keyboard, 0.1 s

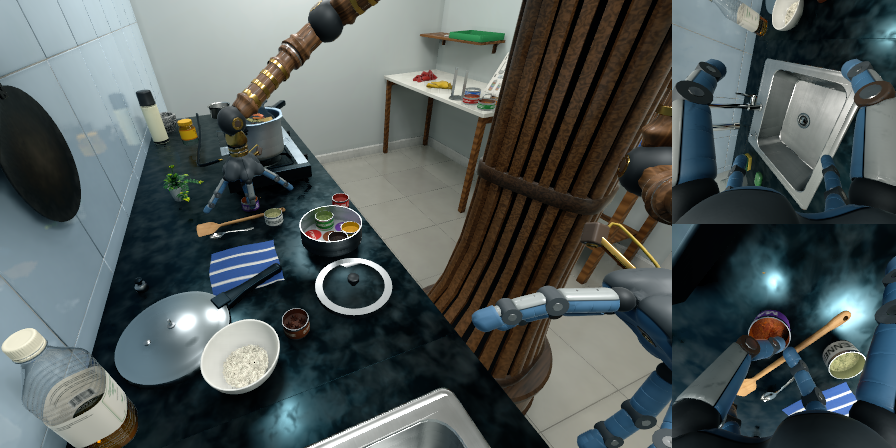R -317 573 934, 0 100 0, 44 0 -90, 3, tips 0 -11 179, 146 0 157, 0 12 179, -143 0 160. L 218 360 181, -77 63 -10, 10 26 96, 195, tips 0 110 179, 110 0 179, 0 -110 179, -110 0 179. Base. Camera 619, -2 59 81, 100 4 0

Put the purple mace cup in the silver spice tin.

R> f1 x3 thumb 0 1 0 middle 0 -1 0
